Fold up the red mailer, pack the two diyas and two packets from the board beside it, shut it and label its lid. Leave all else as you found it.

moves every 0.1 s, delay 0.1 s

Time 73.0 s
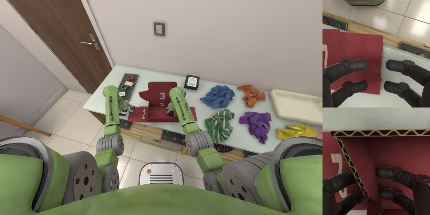C557 R525687356500600501400500499000t518490630i518507630m482509630r482492631e542620281 L437683354516599500401516499025t519521631i518480630m482480631r482520630e444626279 E500557

L500501499
hold
hold
hold
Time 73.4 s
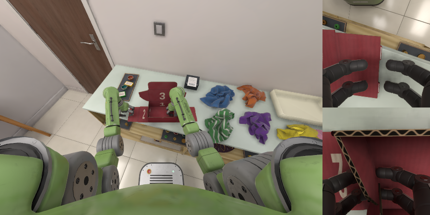C557 R525687356500600501400500499000t518490630i518507630m482509630r482492631e542620281 L437684354516599500401516499025t519521631i518480630m482480631r482520630e444627279 E500557

L500505503500501500500
L500510505
L500513506500502500500
L500513505
L503508503
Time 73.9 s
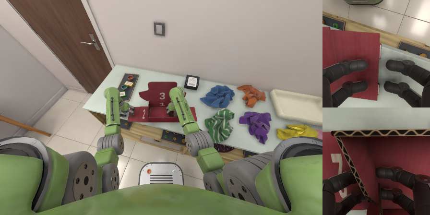C557 R525687356500600501400500499000t518490630i518507630m482509630r482492631e542620281 L437687356516599500401516501025t519521631i518480630m482480631r482520630e443627281 E500557

L506502501
L508501500
L508501500
L509501500t499500500
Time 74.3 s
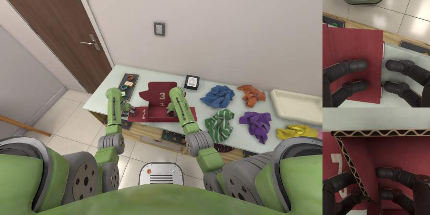C557 R525687356500600501400500499000t518490630i518507630m482509630r482492631e542620281 L438689357516599500401516501025t519521630i518480630m482480631r482520630e444627281 E500557

L508500499
L506495500500500500500
L505490500500500501500t500498500r500498500
L506484500500500502500t500496499
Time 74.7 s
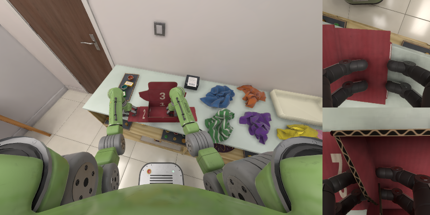C557 R525687357500600501400500499000t518490630i518506630m482509630r482491631e542620281 L441688356515599500401515501027t518523631i518480630m482480631r482523631e445627281 E500557

L508480500500500503500r500496499
L512478500500501500500t500494498r500495498
L515477500500501496500r500494498
L518478500500500490500t500495498i500502499m500503499r500495498
